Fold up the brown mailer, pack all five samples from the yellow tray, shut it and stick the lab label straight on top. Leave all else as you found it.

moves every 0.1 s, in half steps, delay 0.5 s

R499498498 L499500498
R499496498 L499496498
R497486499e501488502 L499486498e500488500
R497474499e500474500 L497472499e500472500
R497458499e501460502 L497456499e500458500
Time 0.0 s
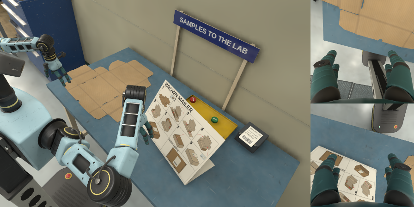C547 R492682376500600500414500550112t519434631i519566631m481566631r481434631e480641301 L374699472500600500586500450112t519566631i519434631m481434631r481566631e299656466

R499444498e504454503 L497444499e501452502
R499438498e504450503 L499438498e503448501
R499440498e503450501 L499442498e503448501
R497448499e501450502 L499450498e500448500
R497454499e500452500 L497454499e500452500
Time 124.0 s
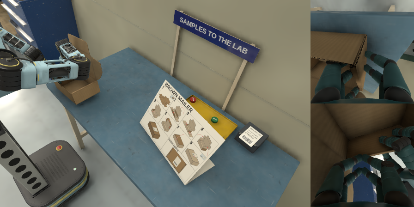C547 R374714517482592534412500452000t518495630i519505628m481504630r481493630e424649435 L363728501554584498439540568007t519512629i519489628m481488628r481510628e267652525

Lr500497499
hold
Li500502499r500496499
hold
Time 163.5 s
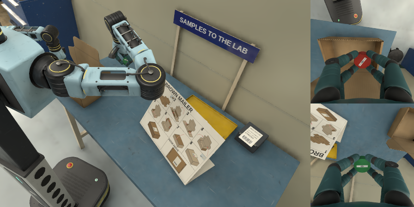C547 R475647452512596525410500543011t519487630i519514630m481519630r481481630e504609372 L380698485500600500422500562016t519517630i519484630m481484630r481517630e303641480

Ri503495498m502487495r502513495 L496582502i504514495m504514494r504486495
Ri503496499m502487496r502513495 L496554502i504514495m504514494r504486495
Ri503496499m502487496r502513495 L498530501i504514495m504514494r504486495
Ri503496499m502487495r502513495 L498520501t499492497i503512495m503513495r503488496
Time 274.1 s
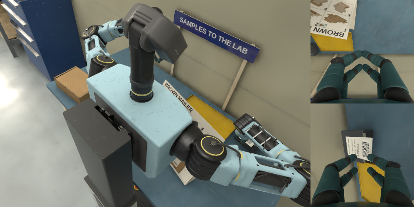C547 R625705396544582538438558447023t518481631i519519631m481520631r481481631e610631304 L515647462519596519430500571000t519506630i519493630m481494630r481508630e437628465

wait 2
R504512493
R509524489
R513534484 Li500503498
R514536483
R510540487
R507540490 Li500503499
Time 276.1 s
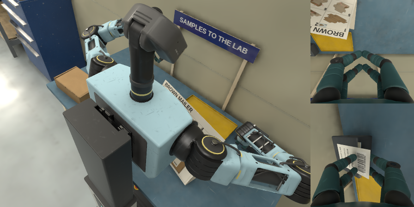C547 R632718396544582537438558447022t518481631i519519631m481519631r481481631e610636308 L515647462519596519430500571000t519506630i519492630m481494630r481508630e437628465

R496498496m500497501
Rt500502501i500499501r500497501
R497498497t500499500i500500501m500499500r500501500
Rt500502499i500495498m500494497r500507497
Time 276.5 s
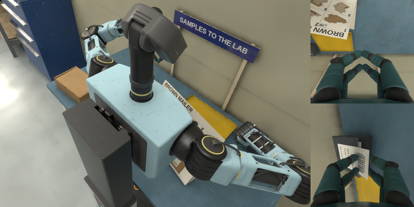C547 R632717396544582538438558447015t518484631i519515631m481515631r481485631e610636307 L515647462519596519430500571000t519506630i519492630m481494630r481508630e437628465

Rt500506497i500489495m500488494r500513494
Rt500508496i500487493m500486493r500515493
R497498497i500490495m500489495
Ri500493497m500491496
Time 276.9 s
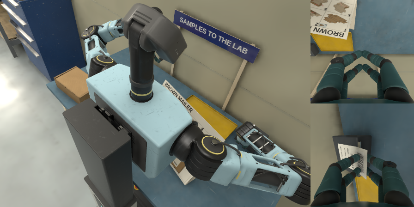C547 R631717395544582538438558447007t518488631i519511630m481511631r481488631e610636307 L515647462519596519430500571000t519506630i519493631m481494630r481508630e437628465

Rt500505498i500493497
hold
R499488499r500514494
R501466501
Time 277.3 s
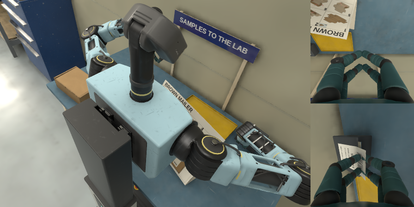C547 R631717395544582538438558447000t518491629i519506628m481506629r481491630e610636307 L515647462519596519430500571000t519506630i519493631m481494630r481508630e437628465

R504446504
R507434507
R511430509r500511494
R516430513 Li500503498
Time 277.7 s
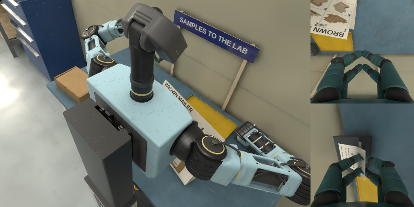C547 R631717395544581538438558447000t518491629i519506628m481505629r481491630e610635307 L515647462519596519430500571000t519506630i519493631m481494630r481508630e437628465

R517432514
R517434514
R517432514
R516432513 Li500503499
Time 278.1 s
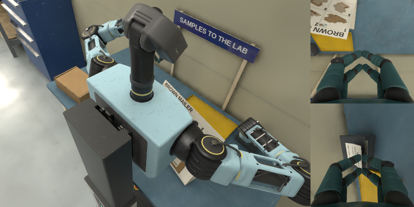C547 R632708396544582538438558447000t518492628i519505628m481505629r481493629e610632305 L515647462520596519430500571000t519506630i519493631m481494630r481508630e437628465

R503428520504498493500e503474508
R480424531513498484500t500503499
R459422544521496476500i500495497
R447420549526496472500
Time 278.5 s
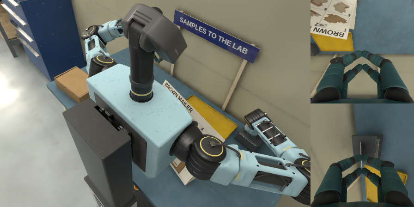C547 R635697399544582538438558447000t518492628i519505628m481505629r481493629e610628305 L515647462519596519430500571000t519506630i519493630m481494630r481508630e437628465

R445420549528494469500i500495498
R445422546528494469500
R445422544528496469500m500491495
R443424542528496469500
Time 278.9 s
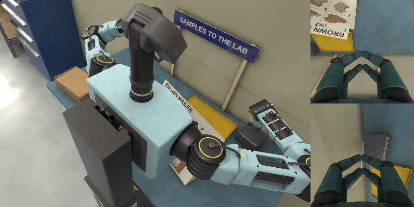C547 R635684403547578541441563449000t518492628i519505628m481505629r481493629e611624306 L515647462519596519430500571000t519506630i519492630m481494630r481508630e437628465

R442424535531496469500 Li500504499
R438424525531494469500
R446438514527494476500
R465462507
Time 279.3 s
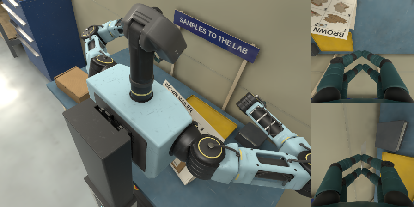C547 R627671412558561553455579458000t518492629i519505628m481505629r481493629e611624309 L515647462519596519430500571000t519506630i519492630m481494630r481508630e438628465

R484484501507498493500
hold
Rm500492496
Rr500512494
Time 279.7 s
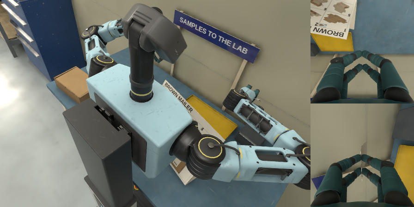C547 R617657418566540564471592472000t518492629i519505628m481505628r481493629e611624314 L515647462519596519430500571000t519506630i519493630m481494630r481508630e438628465

hold
hold
B499502500
Rm500491496 B496507501
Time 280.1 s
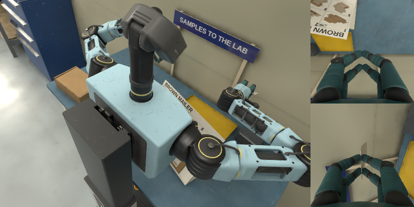C547 R614654419567534566476594476000t518492629i519505628m481505628r481493629e611624314 L515647462519596519430500571000t519506630i519493631m481494630r481508630e438628465

B493514501
B490521502
Ri500496498 B488527503
B485533503
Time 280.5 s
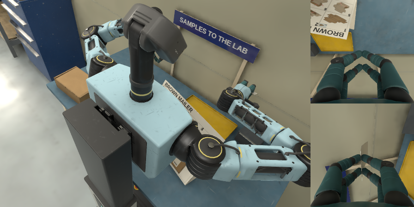C547 R614654419567534566476594476000t518492629i519505628m481505628r481493629e611624314 L515647462519596519430500571000t519506630i519493631m481494630r481508630e437628465

B482538503
B479543504
B477547505
Li500503498 B475552505
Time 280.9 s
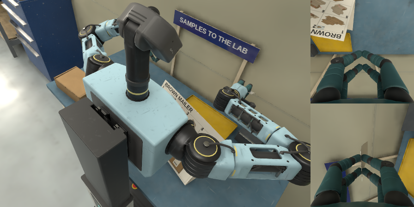C547 R608654421566534567476594476000t518492629i519505628m481505628r481493629e603624318 L509647464519596520429500571000t519506630i519493631m481494630r481508630e428628467

B473556505
B471559506
Li500503499 B470562506
B469565506
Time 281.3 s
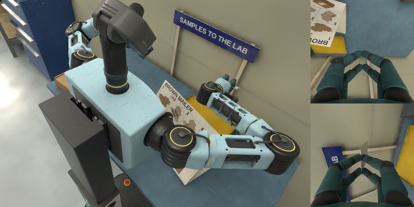C547 R590654428566534567476594475000t518492629i519505628m481505628r481493629e586624325 L491647470519596520429500570000t519506630i519493631m481494630r481508630e409628473

B468567506
B467569507
B466570507
B466570507
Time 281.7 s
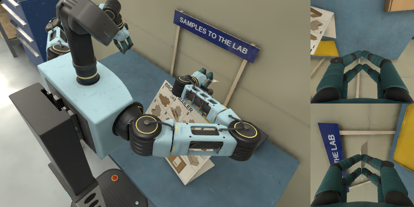C547 R564654439565534568477594475000t518492629i519505628m481505628r481493629e561624336 L464647479519596520427500569000t519506630i519493630m481494630r481508630e382628480

B466569506
B467569506
B467568506
B468566507
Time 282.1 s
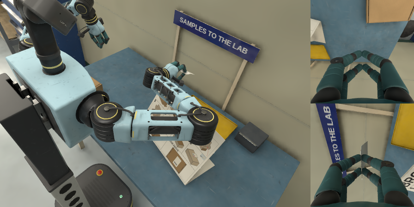C547 R533654450563534570477594475000t518492629i519505628m481505628r481493629e532624347 L432647489518596520426500567000t519506630i519492630m481494630r481508630e350628489

B469563506
B471560506
B473557505
B475553505
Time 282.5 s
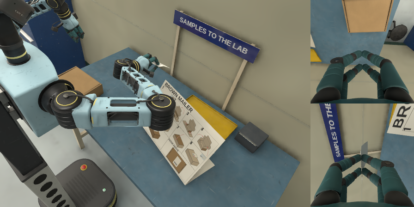C547 R501654461562534571478594474000t518492629i519505628m481505628r481493629e502624358 L400647498518596521425500566000t519506630i519492630m481494630r481508630e318628496

Li500504499 B476549505
B478544505
B481540504
B484534503
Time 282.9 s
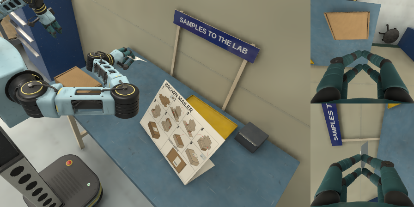C547 R472654471561534572478594474000t518492629i519505628m481505628r481493629e475624368 L370647506518596521424500565000t519506630i519492630m481494630r481508630e289628503

B487529502
B489523502
B492517502
B495510501
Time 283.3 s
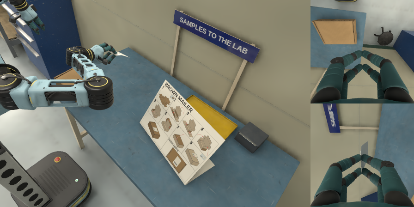C547 R449654478560534572479594473000t518492629i519505628m481505628r481493629e455624375 L347647511518596521423500564000t519506630i519493631m481494630r481508630e267628507

hold
hold
hold
hold
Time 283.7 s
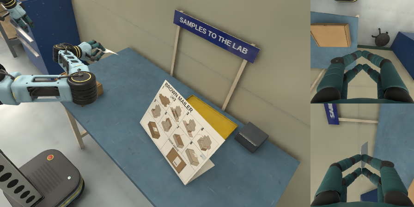C547 R437654482559534573479594473000t518492629i519505628m481505628r481493629e445624378 L334647515517596521423500563000t519506630i519493631m481494630r481508630e256628509

hold
hold
R471532490502500499500 L513516497500516503500i500503498
R445566483503500497500 L533534497499532506500
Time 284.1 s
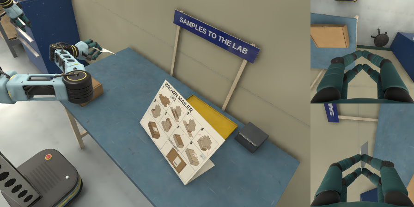C547 R435654482559534573479594473000t518492629i519505628m481505628r481493629e444624378 L333647515517596521422500563000t519506630i519493631m481494630r481508630e255628509

R423592477r500513493 L547548495499544508500
R420598477503500497500 L550552496499546508500
R417598477503500497500 L550550496499548508500
R416598475505500496500 L549550494499548508500
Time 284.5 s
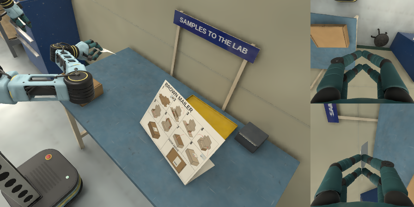C547 R435654482559534573479594473000t518492629i519505628m481505628r481493629e444625379 L332647515517596521423500563000t519506630i519493631m481494630r481508630e255628509

R413598475e466568560 L549550494500548510500
R414598476503500497500 L549552494502548509500
R413596485503500497500 L549552494501548507500
R411592497503500497500 L549552494501548507500
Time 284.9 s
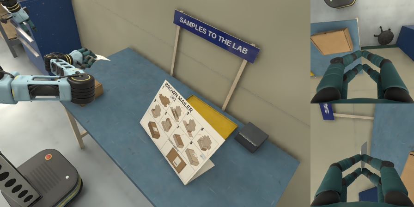C547 R423669479560532574480595475000t518492629i519505628m481505628r481494629e442635386 L340655514517597516440497580000t519506630i519493630m481494630r481508630e262633512

R408584520i500497499 L549550497499548508500
R412570537 L550550496499548508500
R438544534 L550550496499548508500
R467520519i500496498 L549550494501548507500
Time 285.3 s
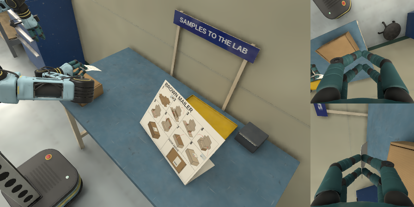C547 R409686475561529574482596477000t518492629i519505628m481505628r481494629e435647397 L349664514515598511465495594000t519506630i519493630m481494630r481508630e270637513

L549550494501548507500
L551550493501548507500
L552550494501548507500
L552550494501548507500
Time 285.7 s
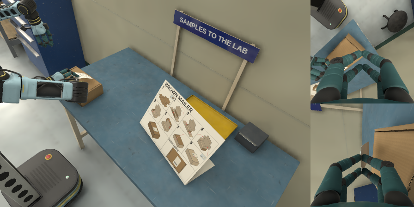C547 R394700479561527574483596479000t518492628i519505628m481505628r481494629e423659407 L357673513512599506493495600000t519506630i519493630m481494630r481508630e278640513

L550550496501548507500
L550550496500548510500
L550550496500548510500
L547548495501544507500
